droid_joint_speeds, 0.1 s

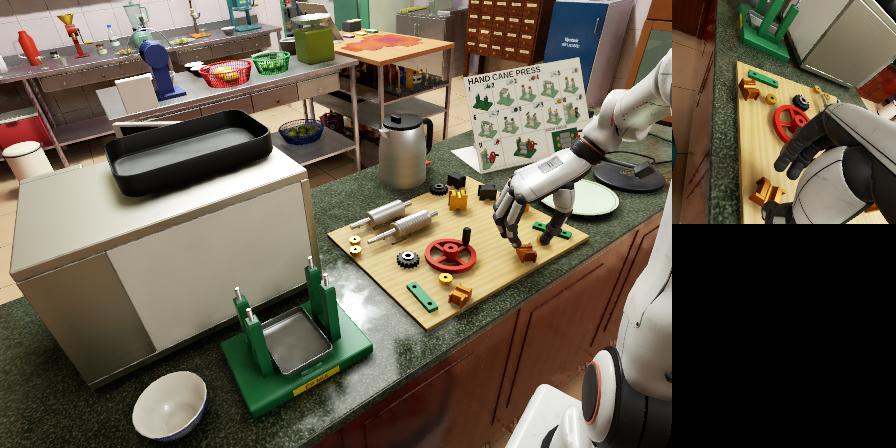R joints 71 14 106 8 92 -151, 316 -372 70, 0 -1 -100, 77 63 0, 41, tips 21 35 177, 30 97 178, 6 97 178, -18 99 173, -39 102 155. Torso joints 354. Base. Camera 124 412 626, 58 -59 -56, -75 -66 -9

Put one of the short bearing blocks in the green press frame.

[-0.01, 0.10, 0.06, 0.06, -0.14, -0.06, 0.70, 0.000, 0.000, 0.000, 0.000, 0.000, 0.000, 0.000, 0.000, 0.000, 0.000, 0.000, 0.000, 0.000, 0.000, 0.000, 0.000, 0.000, 0.000, 0.00]
